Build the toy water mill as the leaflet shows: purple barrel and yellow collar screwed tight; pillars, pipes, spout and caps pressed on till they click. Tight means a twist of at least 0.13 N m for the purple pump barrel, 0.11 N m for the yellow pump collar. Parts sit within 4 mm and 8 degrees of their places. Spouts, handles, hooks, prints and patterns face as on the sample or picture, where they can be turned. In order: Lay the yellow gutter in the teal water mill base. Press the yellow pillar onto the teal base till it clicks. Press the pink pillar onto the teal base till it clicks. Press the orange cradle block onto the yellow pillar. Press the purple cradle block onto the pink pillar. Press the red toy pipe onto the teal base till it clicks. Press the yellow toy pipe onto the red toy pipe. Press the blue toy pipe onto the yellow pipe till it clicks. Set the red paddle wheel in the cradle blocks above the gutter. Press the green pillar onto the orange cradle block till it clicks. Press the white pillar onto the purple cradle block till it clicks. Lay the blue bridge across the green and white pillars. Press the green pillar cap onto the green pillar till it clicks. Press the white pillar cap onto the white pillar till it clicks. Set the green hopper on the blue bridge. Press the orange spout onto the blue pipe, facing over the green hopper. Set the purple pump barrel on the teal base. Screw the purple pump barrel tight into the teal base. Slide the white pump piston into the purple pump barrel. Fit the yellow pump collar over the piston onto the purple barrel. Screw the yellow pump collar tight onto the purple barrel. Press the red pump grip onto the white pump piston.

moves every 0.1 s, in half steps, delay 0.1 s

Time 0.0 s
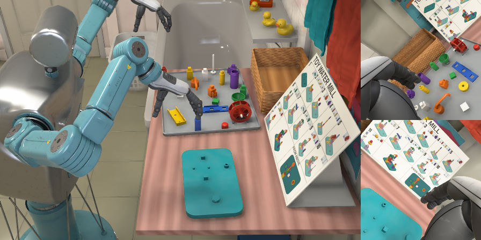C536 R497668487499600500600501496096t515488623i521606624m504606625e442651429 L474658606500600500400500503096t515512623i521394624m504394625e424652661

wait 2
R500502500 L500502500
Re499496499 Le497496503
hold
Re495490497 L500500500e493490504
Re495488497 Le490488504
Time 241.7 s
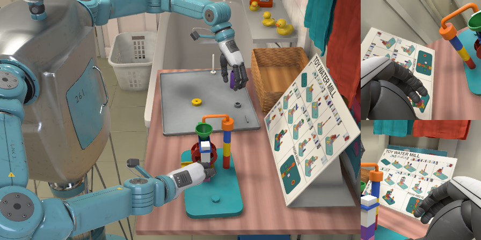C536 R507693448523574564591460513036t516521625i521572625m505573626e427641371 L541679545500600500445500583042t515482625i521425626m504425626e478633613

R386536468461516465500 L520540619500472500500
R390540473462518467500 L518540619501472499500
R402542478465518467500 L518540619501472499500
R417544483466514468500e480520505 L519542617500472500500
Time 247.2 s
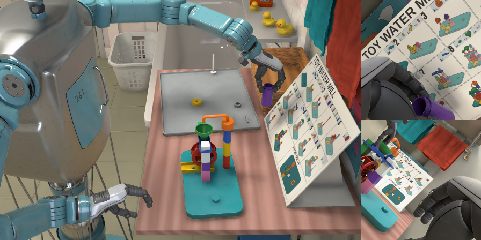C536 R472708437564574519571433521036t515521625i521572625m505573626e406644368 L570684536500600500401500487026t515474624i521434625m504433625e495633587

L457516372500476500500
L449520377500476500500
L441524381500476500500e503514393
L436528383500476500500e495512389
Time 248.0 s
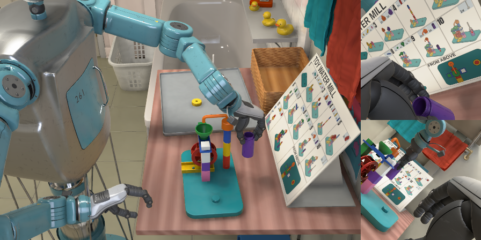C536 R472708437564574519571433521036t515521625i521572625m505573626e406644368 L544694482500600500412500452026t515474624i521434625m504433625e494642536

L417546413500482500500e449524404
L425546425500484500500e445522415
L441542443500488500500t503481495i500511497e450516432
L458538462500492500500
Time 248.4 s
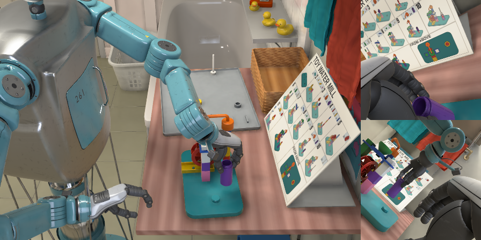C536 R472708437564574519571433521036t515521625i521572625m505573626e406644368 L530703467500600500419500442026t515474624i521434625m504433625e486645521

R500500500 L477526480
L491512492
hold
hold
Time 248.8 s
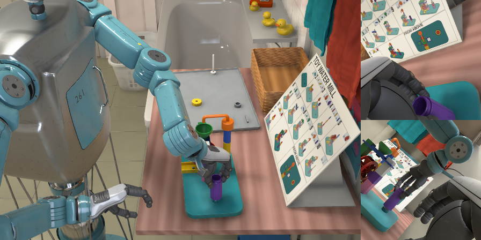C536 R472708437564574519571433521036t515521625i521572625m505573626e406644368 L523708461500600501421500439026t516474624i521434625m504433625e480648514

L501504499501500501500
L501506499
L500506500503500500500
L500506503
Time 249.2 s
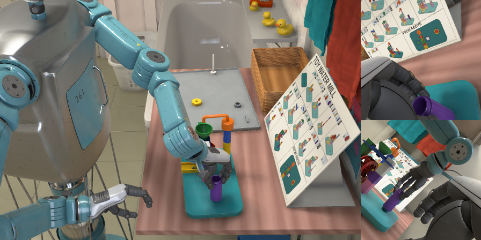C536 R472708437564574519571433521036t515521625i521572625m505573626e406644368 L524709461499600501421500439026t516474624i521434625m504433625e479648513

hold
L501504501
L500502500
hold
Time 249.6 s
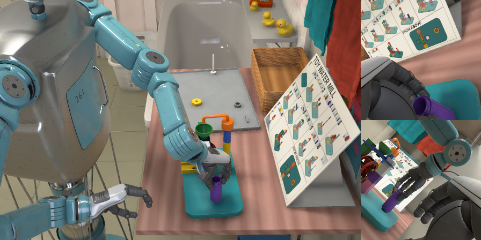C536 R472708437564574519571433521036t515521625i521572625m505573626e406644368 L524710461500600502421501439026t516474624i521434625m504433625e479648513

hold
hold
L501496501
L501494501501500501500
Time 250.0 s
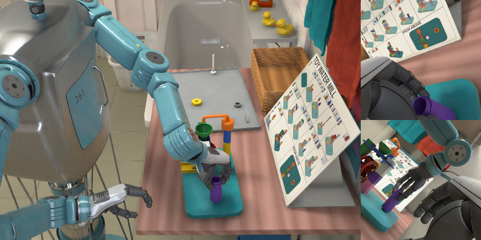C536 R472708437564574519571433521036t515521625i521572625m505573626e406644368 L523710461500600502421501439026t516474624i521434625m504433625e479648513

hold
L499500501
hold
hold
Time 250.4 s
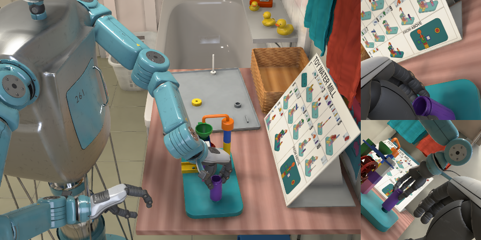C536 R472708437564574519571433521036t515521625i521572625m505573626e406644368 L524710462499600503421501439026t516474624i521434625m504433625e479648513

L500502500
hold
hold
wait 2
L501502501501500501500t501482495m501507497
